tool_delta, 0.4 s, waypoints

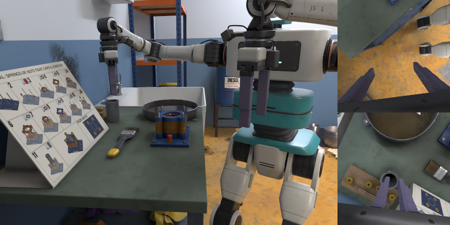R -232 201 1054, 2 100 0, 29 -1 -96, 23. L 206 187 620, 0 100 0, 60 0 80, 106. Base. Camera 331, -1 27 96, 100 2 0

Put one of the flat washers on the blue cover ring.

R431392549501499550500 L500500500 B500500500
